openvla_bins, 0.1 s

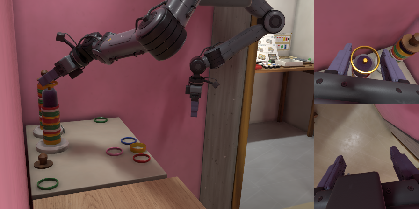R 170 28 1589, -3 96 29, 16 -28 95, 94. L -365 -85 1177, -83 49 28, 15 -28 95, 58. Base. Camera 519, 3 -96 -29

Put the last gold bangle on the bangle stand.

128 128 128 128 128 128 255 128 137 131 128 128 128 146 128 128 128
